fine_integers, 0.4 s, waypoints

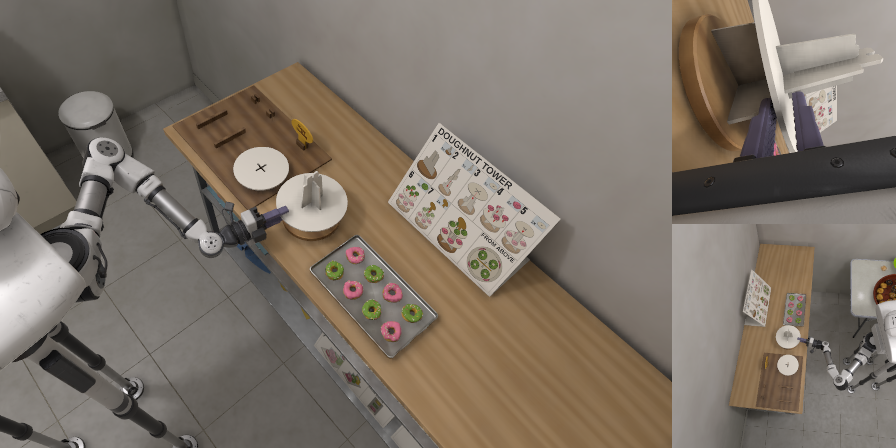R 753 -151 85, 94 -35 0, 0 0 100, 18. Base. Camera 200 -716 1247, 45 31 -84, 63 -77 6
75303,-15118,8544,13531,9416,9476,1813,0,0,0

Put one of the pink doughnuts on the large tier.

72586,-14411,8624,13632,9261,9511,1813,8,4,-1
